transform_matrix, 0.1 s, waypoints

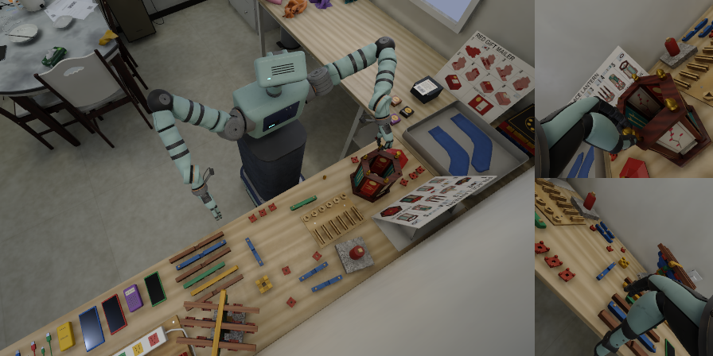R 315 -460 954, 0 0 -100, 100 0 0, 81, tips 13 -10 103, 18 89 104, 3 90 105. L 464 312 1018, 3 0 -100, -100 -3 -3, 8, tips 13 -29 104, 17 -50 105, 4 -49 105. Base. Camera 803 -423 2052, -40 19 -90, 50 86 -4
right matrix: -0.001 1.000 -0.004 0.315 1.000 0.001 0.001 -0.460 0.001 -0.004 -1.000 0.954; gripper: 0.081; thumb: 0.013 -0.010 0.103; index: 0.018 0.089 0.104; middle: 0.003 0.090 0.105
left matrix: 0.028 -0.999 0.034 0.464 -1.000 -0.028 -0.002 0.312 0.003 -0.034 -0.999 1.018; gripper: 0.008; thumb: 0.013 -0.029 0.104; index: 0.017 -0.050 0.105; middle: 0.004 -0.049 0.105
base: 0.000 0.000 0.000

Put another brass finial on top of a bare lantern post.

right matrix: -0.001 1.000 -0.003 0.315 1.000 0.001 0.001 -0.460 0.001 -0.003 -1.000 0.954
left matrix: 0.028 -0.999 0.035 0.463 -1.000 -0.028 0.004 0.313 -0.003 -0.035 -0.999 1.004; gripper: 0.000; thumb: 0.014 -0.037 0.102; index: 0.017 -0.045 0.103; middle: 0.004 -0.047 0.104
